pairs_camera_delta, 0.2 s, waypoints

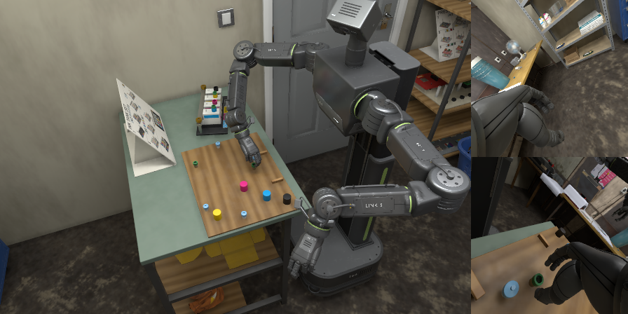R 76 15 1525, 7 73 68, 55 54 -64, 40, tips 13 13 105, 20 66 106, 5 66 105, -8 33 55, -18 32 50. L 175 296 974, 7 72 69, 60 -58 55, 39, tips 13 -13 105, 20 -65 106, 6 -65 105, -9 -34 56, -18 -33 50. Base. Camera 1127, -7 -72 -69

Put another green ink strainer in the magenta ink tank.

R: position x=+2 y=+14 z=+14 grip=-9 thumb thumb_x=+0 thumb_y=+5 thumb_z=+0 index index_x=+0 index_y=-6 index_z=+0 middle middle_x=+0 middle_y=-5 middle_z=+0 ring ring_x=+0 ring_y=+0 ring_z=+0 little little_x=+0 little_y=+0 little_z=-1 | L: position x=+0 y=+0 z=+0 grip=+1 thumb thumb_x=+0 thumb_y=+0 thumb_z=+0 index index_x=+0 index_y=+0 index_z=+0 middle middle_x=+0 middle_y=-1 middle_z=+0 ring ring_x=+0 ring_y=+0 ring_z=+0 little little_x=+0 little_y=+0 little_z=-1 | base forward=+0 left=+0 turn_left=+0.0
